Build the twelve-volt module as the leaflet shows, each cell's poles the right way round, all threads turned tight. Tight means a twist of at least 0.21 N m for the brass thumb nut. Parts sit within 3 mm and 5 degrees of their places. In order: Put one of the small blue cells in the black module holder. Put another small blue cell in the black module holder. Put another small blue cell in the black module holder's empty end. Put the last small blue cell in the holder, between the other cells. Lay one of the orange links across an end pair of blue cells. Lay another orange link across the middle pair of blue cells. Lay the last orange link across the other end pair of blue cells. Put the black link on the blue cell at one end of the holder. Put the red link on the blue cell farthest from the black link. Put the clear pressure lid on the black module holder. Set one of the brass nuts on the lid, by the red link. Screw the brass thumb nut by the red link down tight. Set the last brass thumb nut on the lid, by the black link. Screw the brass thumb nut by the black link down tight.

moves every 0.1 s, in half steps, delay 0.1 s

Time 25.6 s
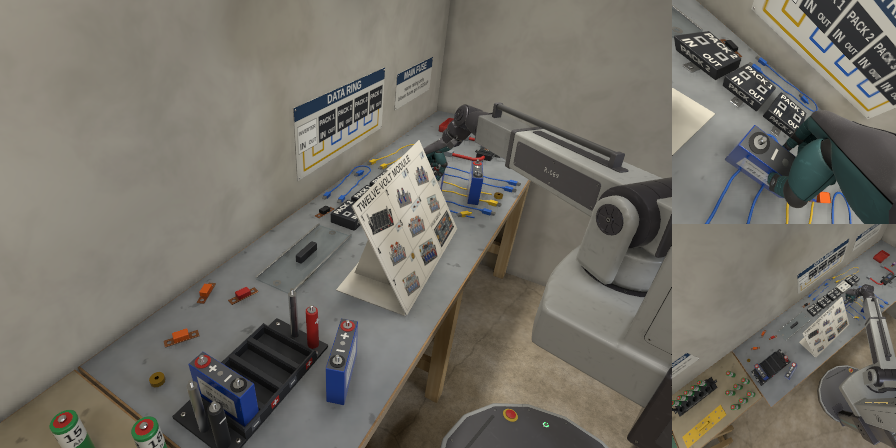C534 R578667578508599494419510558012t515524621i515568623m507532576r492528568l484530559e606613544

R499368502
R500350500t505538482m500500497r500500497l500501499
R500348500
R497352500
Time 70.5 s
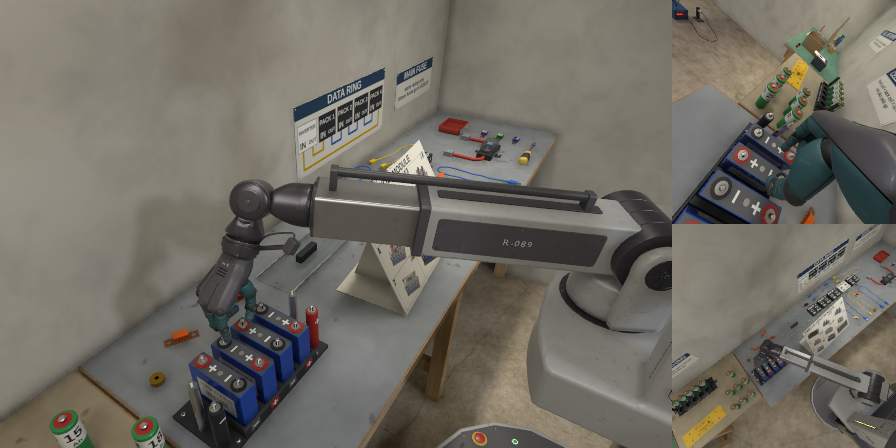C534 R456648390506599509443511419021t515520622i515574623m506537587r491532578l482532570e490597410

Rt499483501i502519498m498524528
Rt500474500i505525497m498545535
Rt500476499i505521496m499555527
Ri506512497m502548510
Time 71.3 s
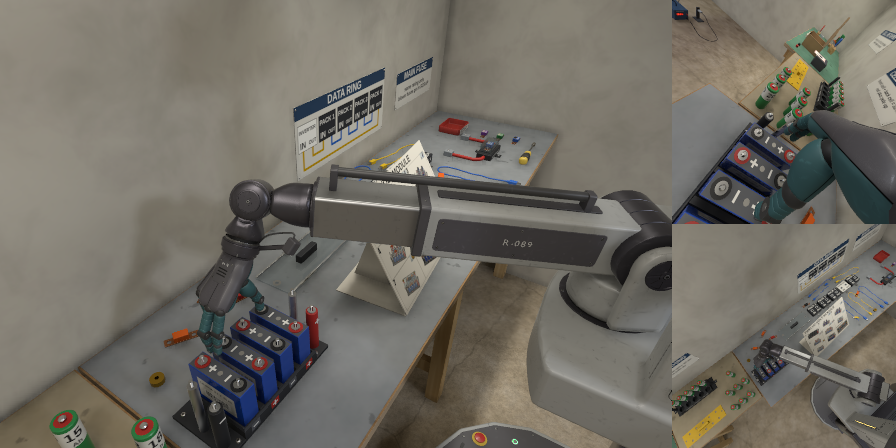C534 R455648391506599509442511419093t515490622i523604619m506605623r491532578l482532570e490597410

R483490518499526501500t500507500i500494502m500491500
R472482528500542503500t500510500i500491503m500488500
R460474536501558504500t500510500i500492503m500489500
R457472542500564506500t500510500i500493502m500489500
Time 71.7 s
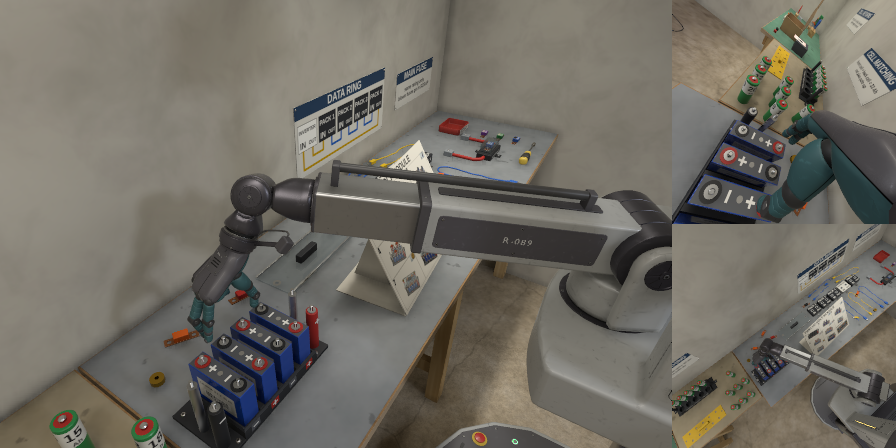C534 R450644396507600507421509440079t515500622i524595622m506593623r491532578l482532570e491594411

R455472543500566506500t500510500i500492502m500489500
R455474543501566504500t500510500i500491501m500489500
R454474541503566506500t500508500i500489501m500489500
R454482541503566506500t500507500i500489500m500495500
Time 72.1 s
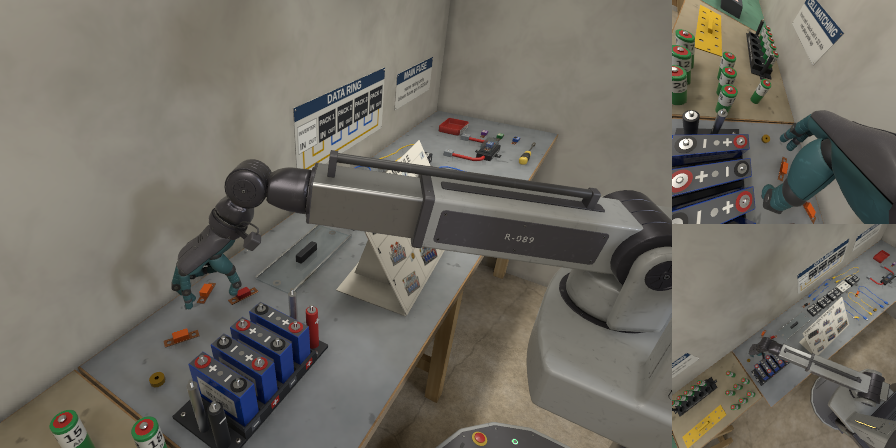C534 R440639404506600503401507485056t515511622i524585623m506580623r491532578l482532570e488590409

R454494541501568504500t500506500i500490500m500495500
R454510541501568504500t500506500i500493500m500497500
R457524542503566506500t500506500i500499500
R457532542503566506500t500500499i500498500
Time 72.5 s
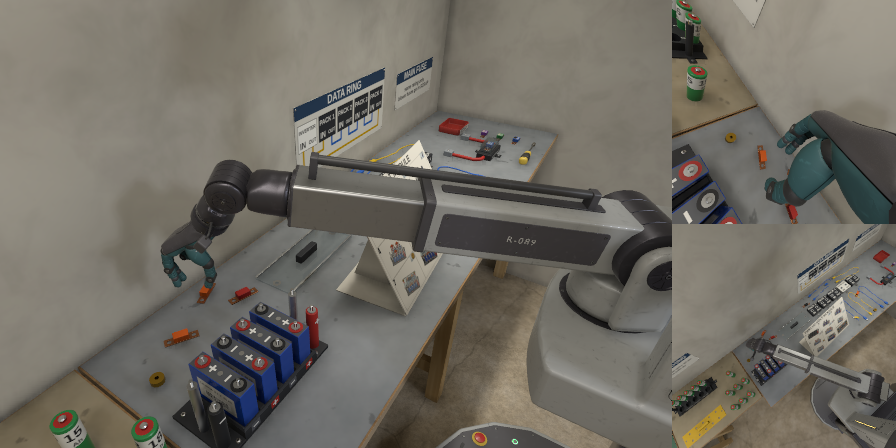C534 R430640413504600501407504536042t515518623i524575623m506575623r491532578l482532570e479592406

R455536540503566506500t500500499
R454542541503568506500t500501500
R455548543501568504500t500503500i500498500m500498500
R460564539501560501500t501508499i500496499m500496499r500499497l501500498
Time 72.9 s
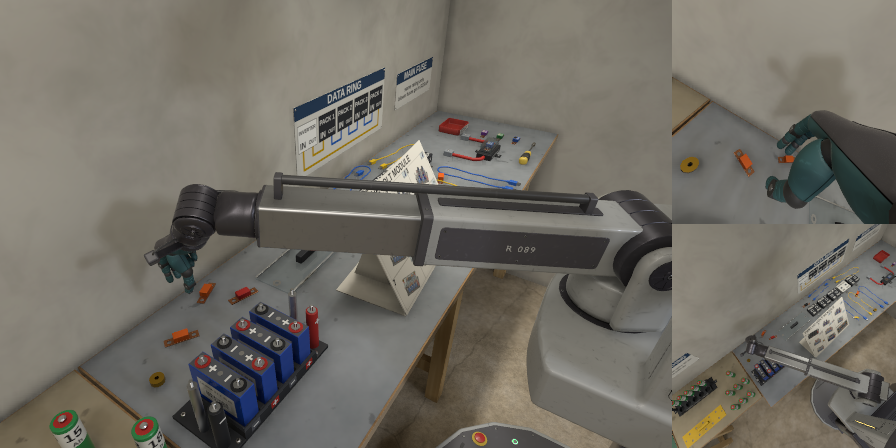C534 R418651422501600499440501580038t515520622i524573623m506573623r491532578l482532570e465600403

R469582528501546501500t500502500i500500499m501500500r500500499l500500501
R481586517501528501500i500501500m500501500
R492578509501512501500r500500501
R500556503m500501500
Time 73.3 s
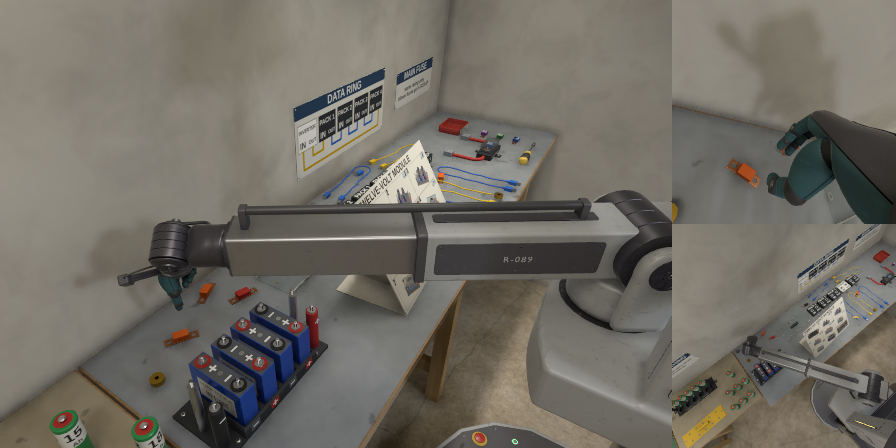C534 R415667425500600500456500590036t515522622i524574623m506573623r491532578l482532570e455616403

R501524501t500499500
R501506501
hold
hold
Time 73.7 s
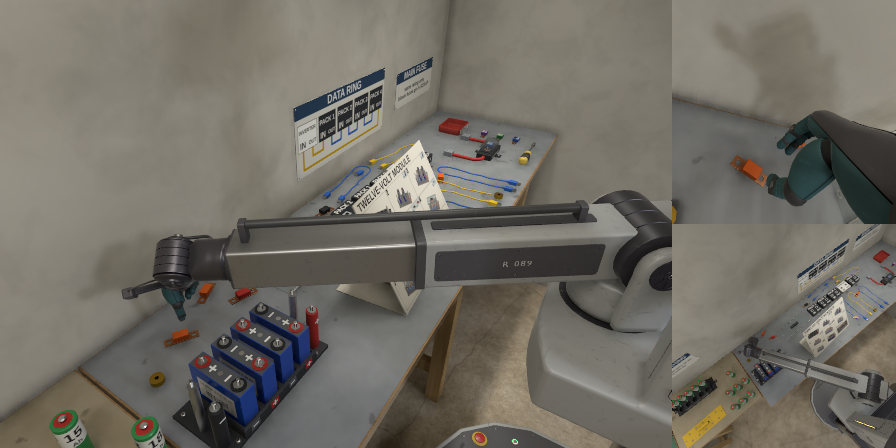C534 R415671425500600500456500590037t515521622i524574623m506574623r491531579l482532570e455619402

hold
R493526498
R488554495
R486564496
R490564498
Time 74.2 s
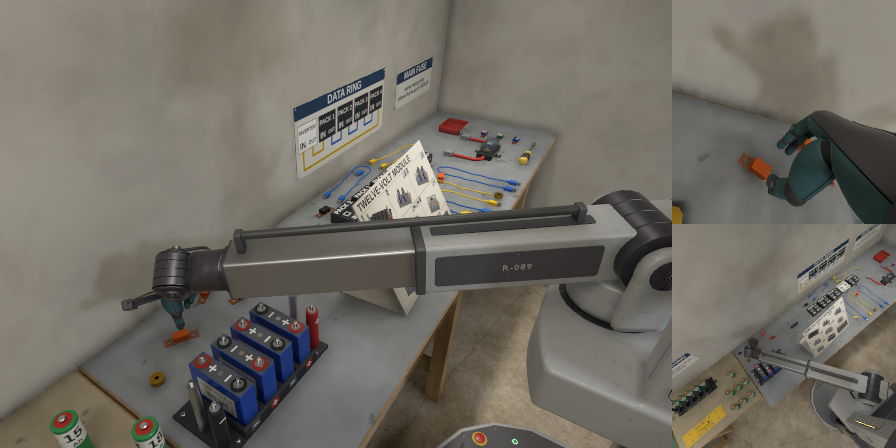C534 R413680424500600500456500590038t515521622i524574623m506574623r491531579l482532570e453627401

R496558498
R500548500
R501526501
R500510503
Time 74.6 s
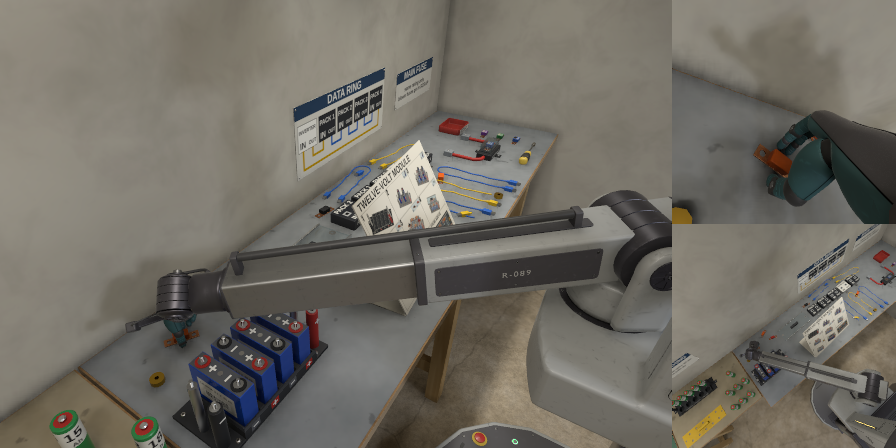C534 R412690424500600500456500590037t515521622i524574623m506574623r491531579l482532570e452636401

hold
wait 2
Rt500503500i500495500m500496500
Rt500506500i500492500m500493500
Rt500510500i500489500m500490500
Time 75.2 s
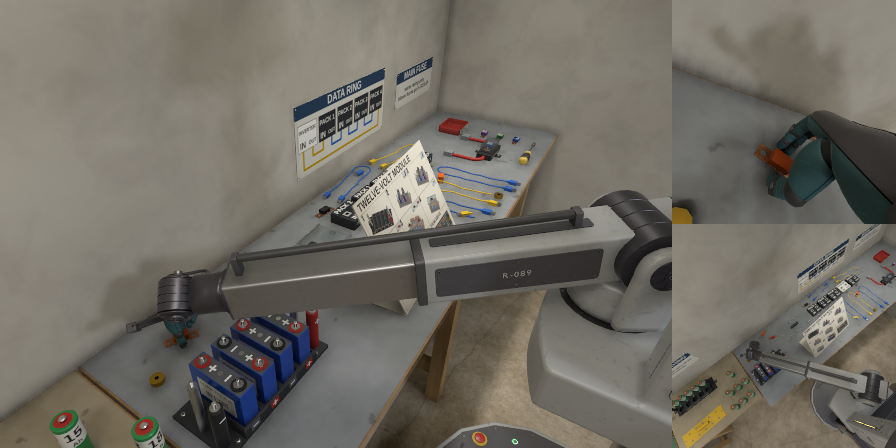C534 R412690424500600500456500590036t515521622i524572623m506572623r491531579l482532570e452636401

Rt500512500i500493500m500489500
Rt500512500i500493499m500495500
Rt500507499i500499500m500499500
Rt501512496i499494499m500496498r500500498l501500499
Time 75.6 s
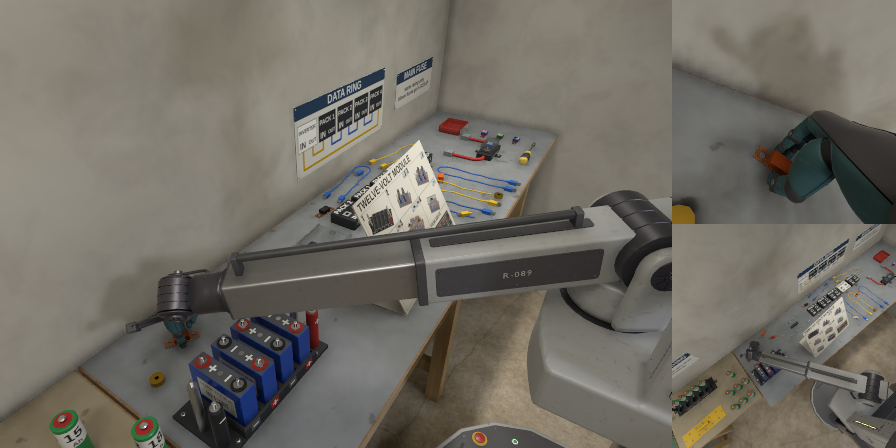C534 R412690423500600499456501590023t515524623i524562623m506562623r491531579l482532570e452635401

R500506506t502521493i499491498m499491497r500499496l501499497
Rt503525491i498488497m499488496l502499496
Rm499491496r500499496l502499496
Rm500491496r500499496l502500496
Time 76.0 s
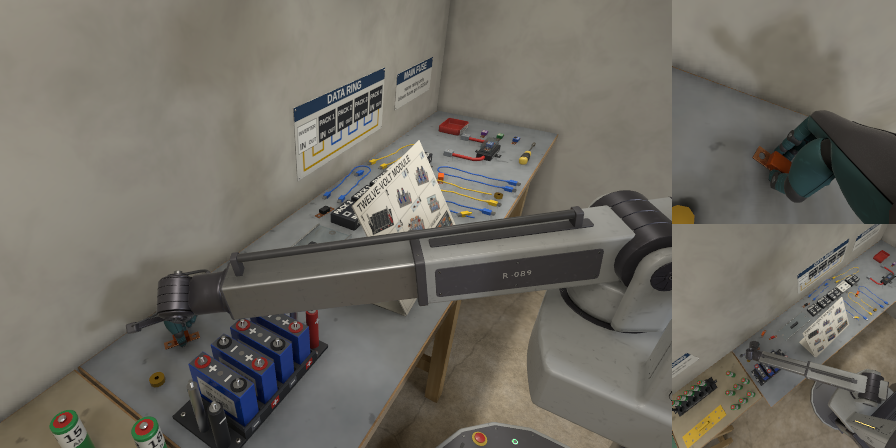C534 R412690424500600500456500590016t515528622i523558622m506559622r491531576l483531567e452636401

Rr500499496l501500496
Rr500499496l501499496
Rr500499496l501499496
Rr500499496l501500497
R498488504r500499496
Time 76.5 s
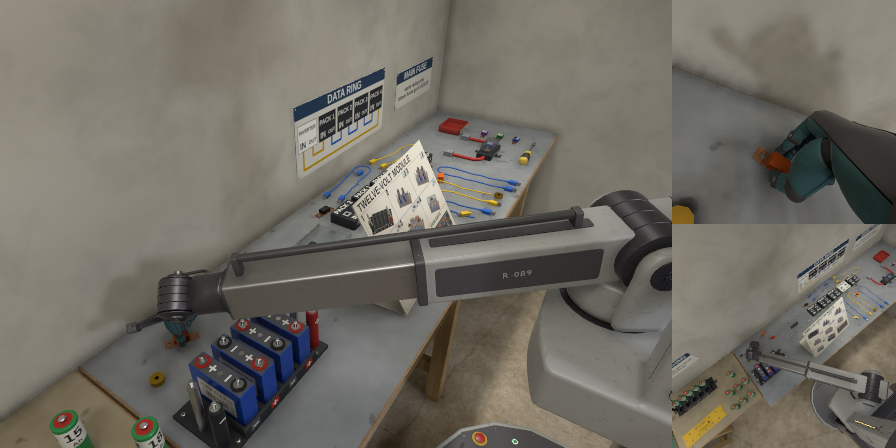C534 R412690424500600500456500590016t515528622i523558622m507559622r492529571l484530561e452636401

R498458504r500499496l500501498
R500422503
R501398501t502522492r500500496l500500498
R507388496500496500500
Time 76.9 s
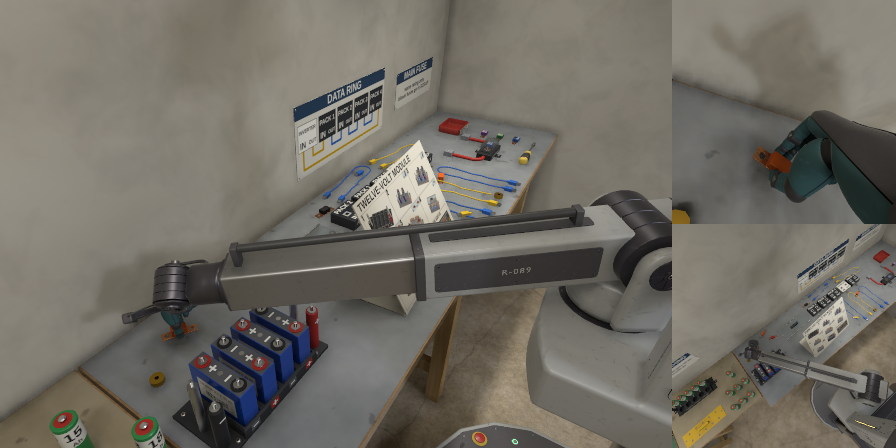C534 R412678424500600500456500590016t515528622i523559622m507559622r492528567l483531558e452622401

R513390488500492500500
R528398472500486500500r500500497l500501500
R549418450500476500500
R568442431500466500500
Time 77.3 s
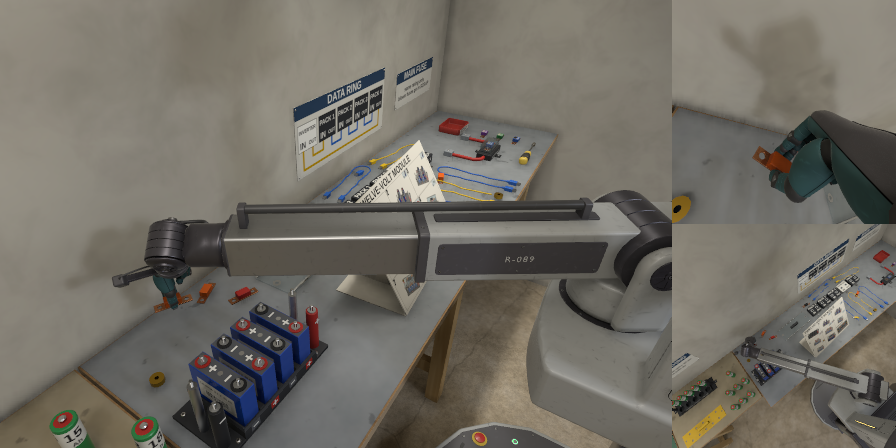C534 R417655419500600500448500586016t515528622i523558622m507559622r492528565l483531556e462604397

R578464416499458499500
R580486415499458499500
R578498416499458499500
R563516435499466499500
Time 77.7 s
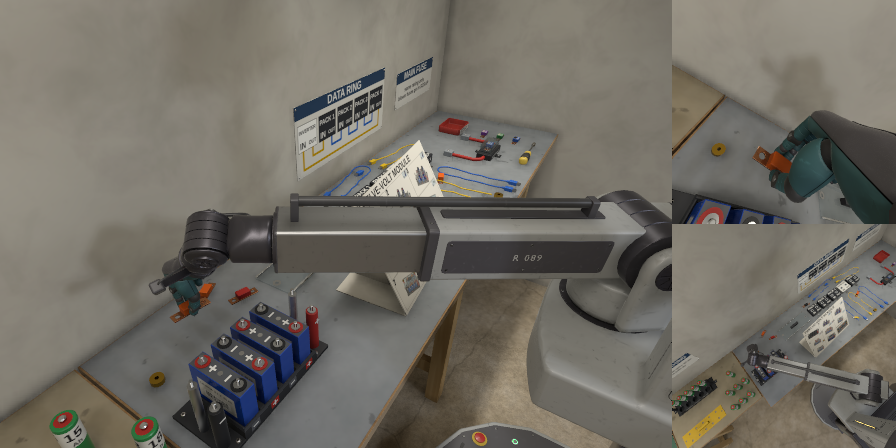C534 R434649400500600501425500566016t515528622i523558622m507559622r492528564l483531556e485600387

R535540464500480500500
R514542485
R504524496497498500500
hold
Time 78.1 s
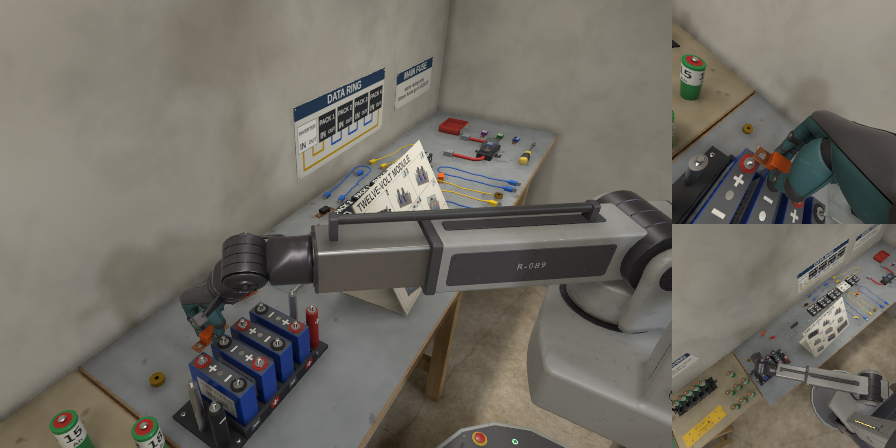C534 R441655393500600501417499555016t515528622i523558622m507559622r492528564l483531556e491606384

hold
hold
hold
R499510501
R499518499
